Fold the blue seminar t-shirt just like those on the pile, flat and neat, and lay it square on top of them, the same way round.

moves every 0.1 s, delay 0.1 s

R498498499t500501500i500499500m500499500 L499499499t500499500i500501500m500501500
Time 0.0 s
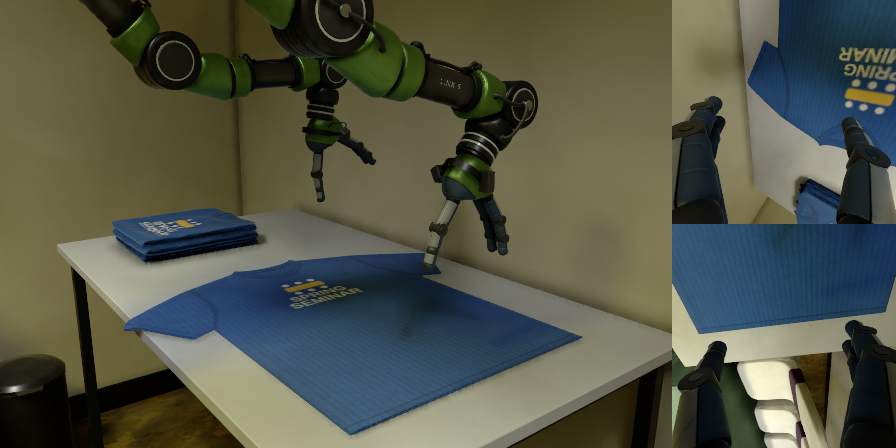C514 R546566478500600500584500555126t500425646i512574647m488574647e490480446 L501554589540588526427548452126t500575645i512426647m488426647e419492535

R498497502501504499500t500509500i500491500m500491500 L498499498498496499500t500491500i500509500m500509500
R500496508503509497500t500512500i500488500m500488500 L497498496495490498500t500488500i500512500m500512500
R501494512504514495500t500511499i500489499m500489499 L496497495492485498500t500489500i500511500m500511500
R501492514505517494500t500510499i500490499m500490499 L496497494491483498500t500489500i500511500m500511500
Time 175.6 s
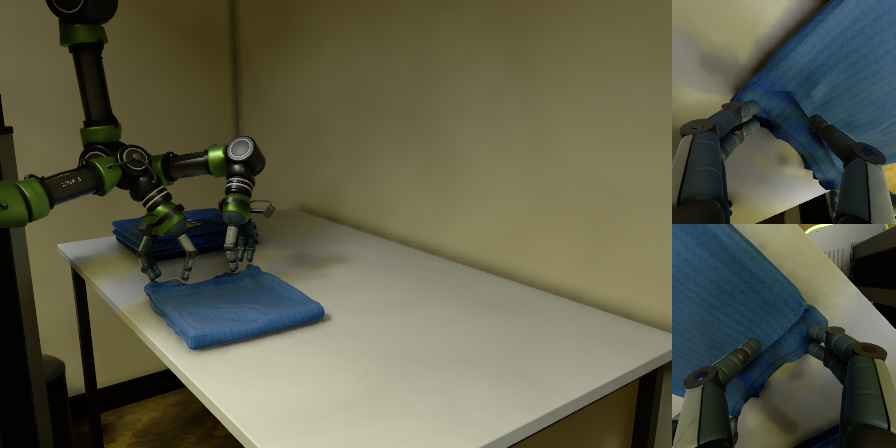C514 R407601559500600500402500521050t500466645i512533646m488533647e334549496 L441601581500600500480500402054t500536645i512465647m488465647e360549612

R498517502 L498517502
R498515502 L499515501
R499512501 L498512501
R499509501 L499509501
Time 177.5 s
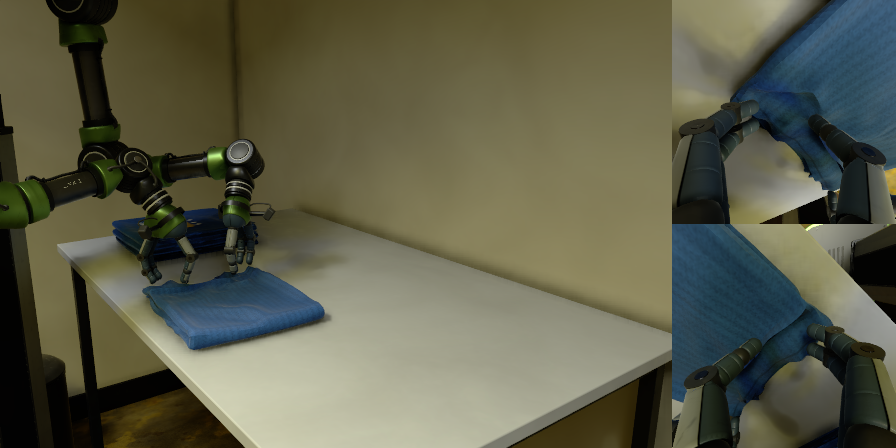C514 R407601559500600500403500523049t500466645i512533647m488533647e335549496 L441601581500600500482500402054t500536645i512465647m488465647e359549613

R512479478500510500500 L515479480500490500500
R515480472500513500500 L519481475500487500500
R516483469500514500500 L520483472500486500500
R516487469500514500500 L521486472500486500500
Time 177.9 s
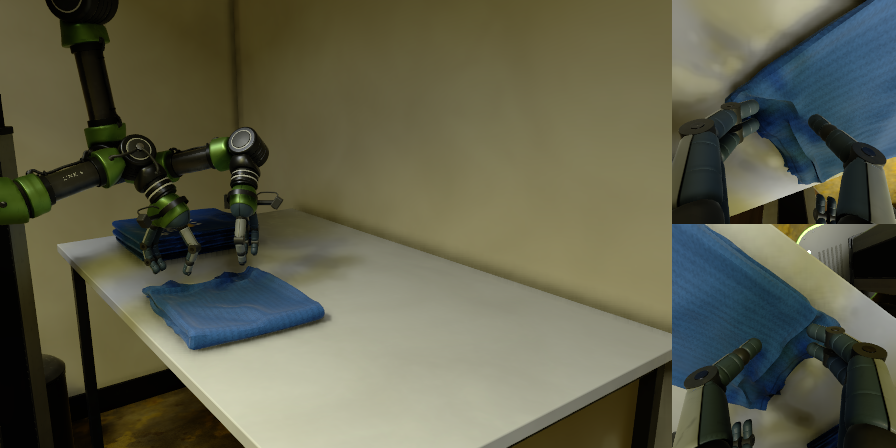C514 R412594551500600500406500535049t500466645i512533646m488533647e334549497 L447594574500600500495500400054t500536645i512465647m488465647e363549611

R516490470499514500500 L521489473500486499500
R516492470499514500500 L520492474500486499500
R516493470499514500500 L521494473500486499500
R516495469500514499500 L521495472500486500500
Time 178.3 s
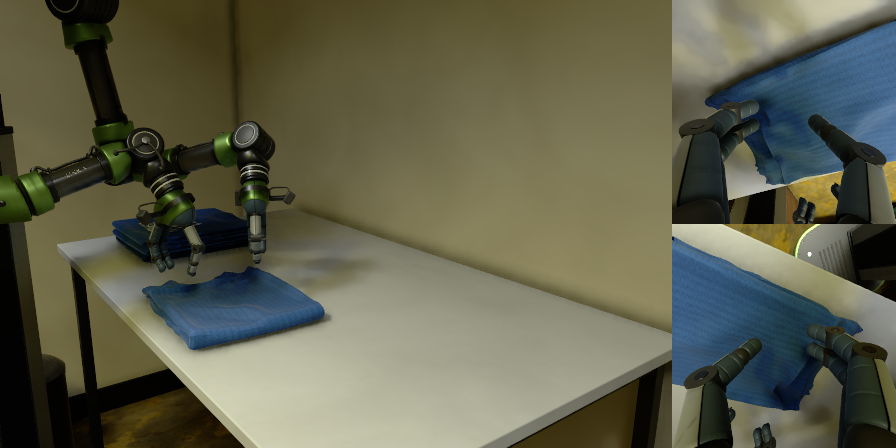C514 R417590540499600500414499551049t500466645i512533646m488533647e334549498 L454590564500600500513500401054t500536645i512465647m488465647e370548608

R515497472500513499500 L519497475500487500500
R509499481 L513498484
R503499492499504500500 L505499492
hold
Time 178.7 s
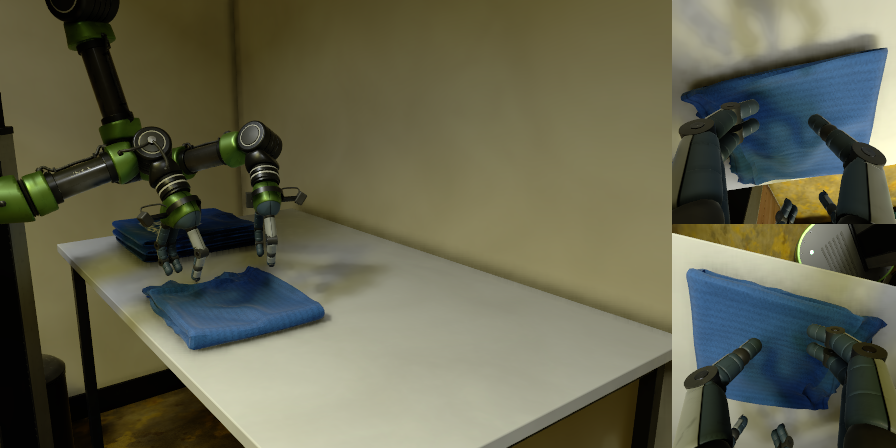C514 R422589531500600501422500562049t500466645i512533646m488533647e334549500 L460589556499600501526501403054t500536645i512465647m488465647e376546604

R499499501
hold
L499499501
hold
L499499501
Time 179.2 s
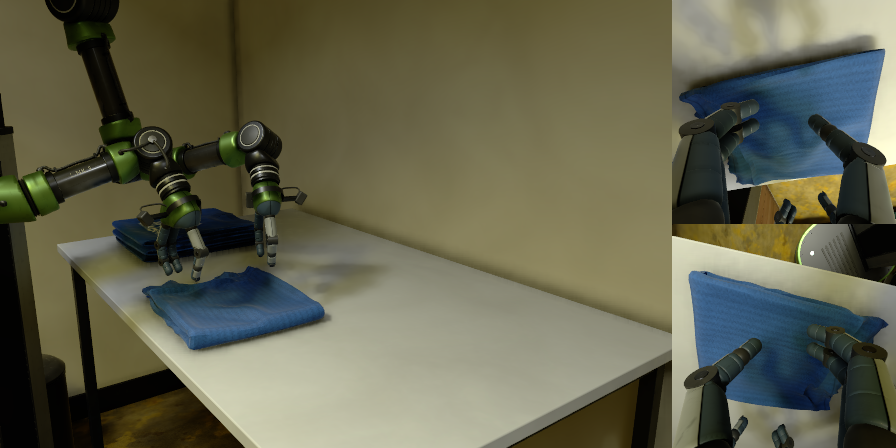C514 R422589531500600500422500563049t500466645i512533646m488533647e334549500 L460589556500600500526500403054t500536645i512465647m488465647e376546604

hold
hold
hold
R505500488500504500500 L508500489500495500500
R511501477500508500500 L517501478500491500500
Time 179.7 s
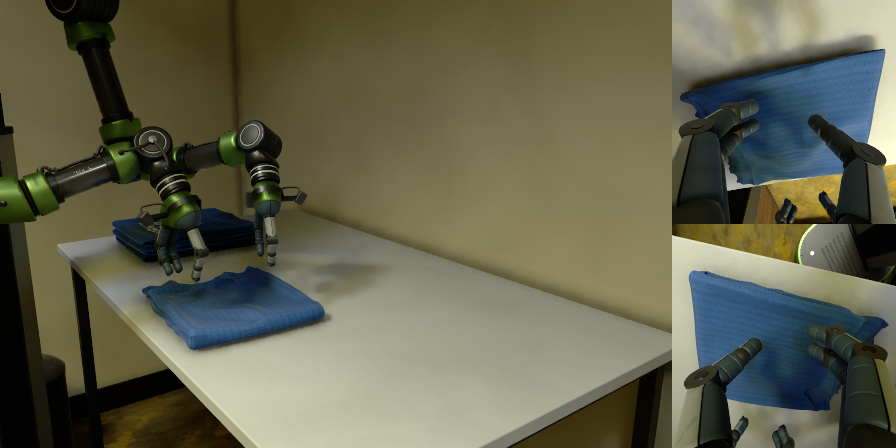C514 R422589531500600500422500563049t500466645i512533646m488533647e335549500 L460589556500600500526500403054t500536645i512465647m488465647e376546604

R515502469500511500500 L523502469500488500500
R515504469500512500500 L524503468500489500500
R513505471500511500500 L522505470500490499500
R512506474500510499500 L520505473499491499500
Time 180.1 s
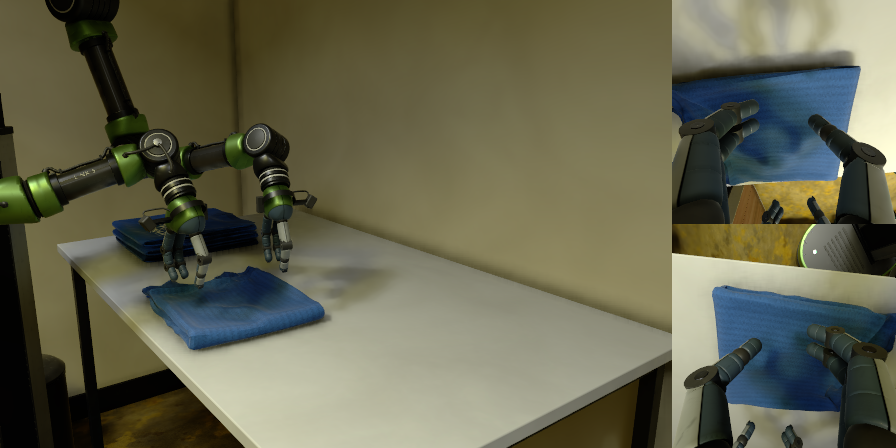C514 R427590522500600500430500571049t500466645i512533646m488533647e336549502 L467590547499600501538501407054t500536645i512465647m488465647e383544600

R511507476500508499500 L518506476499491499500
R510508479499507499500 L517507478499492499500
R509508481499506500500 L515508480500493499500
R508509483499505500500 L514509481500495500500
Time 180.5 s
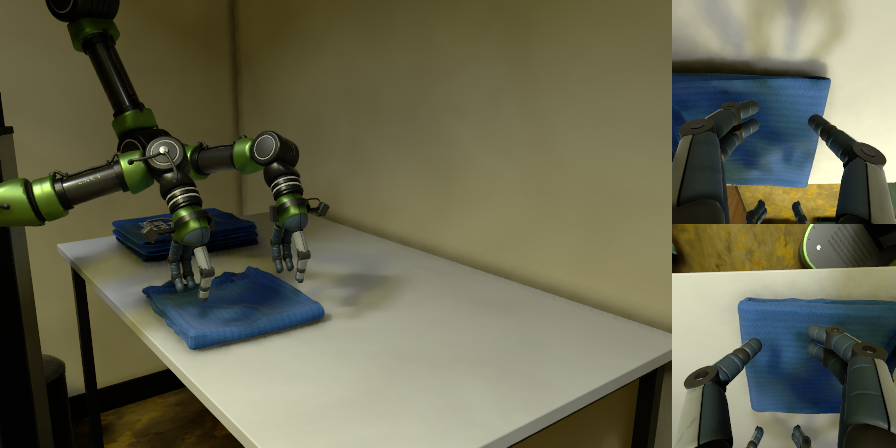C514 R431593512500600501438500578049t500466645i512533646m488533647e338549503 L474593538500600500548500412054t500536645i512465647m488465647e390540594

R507511484500505500500 L512511483500496500500
R507514486500504500500 L511514484500496500500
R506516488500503500500 L510516486500497499500
R505517490500503499500 L509516488500497499500
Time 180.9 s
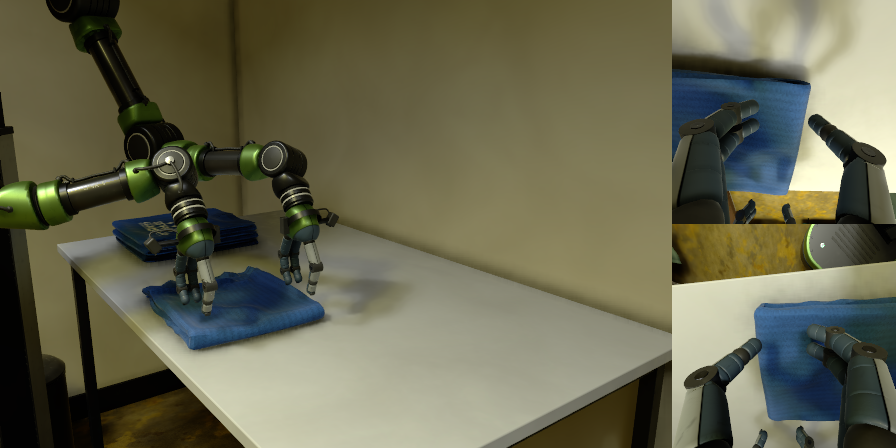C514 R434597506500600500443500582049t500466645i512533646m488533647e340549504 L479597531499600500553501415054t500536645i512465647m488465647e395536589

R503517493 L506516492
R502516495 L503516495
R500515497 L501515498
R500514499 L500514499
